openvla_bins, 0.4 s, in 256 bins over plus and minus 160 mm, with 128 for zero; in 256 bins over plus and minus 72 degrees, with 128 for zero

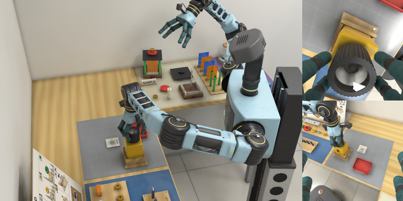R 93 -272 1731, -59 80 -3, -60 -42 68, 112, tips 19 -66 131, 19 66 131, -19 66 131, -19 -66 131. L -76 140 1710, 1 80 60, 81 -36 46, 53, tips 19 35 131, 19 -35 131, -19 -35 131, -19 35 131. Base. Camera 1302, -1 -79 -61

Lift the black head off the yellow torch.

128 128 128 128 128 128 255 128 128 128 128 128 128 128 128 128 128 128 128 128 128 128 128 128 128 100 127 124 128 128 132 128 128 132 128 128 124 128 128 128 128
